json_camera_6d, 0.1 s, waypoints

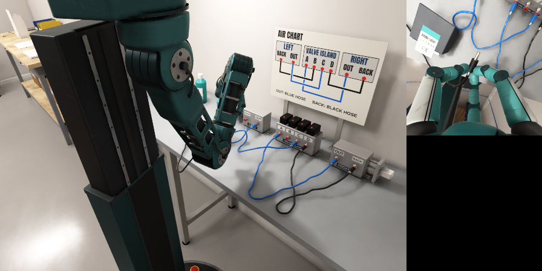R 109 -75 1004, 18 71 68, 56 50 -66, 4, tips 0 -19 150, 6 3 152, -5 3 150. Base. Camera 1575, -7 -83 -55
{"arm": {"position": [0.109, -0.075, 1.004], "rotation": [0.811, -0.496, 0.309, 0.558, 0.498, -0.664], "gripper": 0.004, "thumb": [0.000, -0.019, 0.150], "index": [0.006, 0.003, 0.152], "middle": [-0.005, 0.003, 0.150]}, "base": [0.000, 0.000, 0.000]}

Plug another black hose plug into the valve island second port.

{"arm": {"position": [0.143, -0.056, 1.016], "rotation": [0.819, -0.487, 0.302, 0.545, 0.499, -0.674], "gripper": 0.016, "thumb": [0.000, 0.000, 0.140], "index": [-0.022, -0.013, 0.128], "middle": [0.020, -0.011, 0.129]}, "base": [0.000, 0.000, 0.001]}
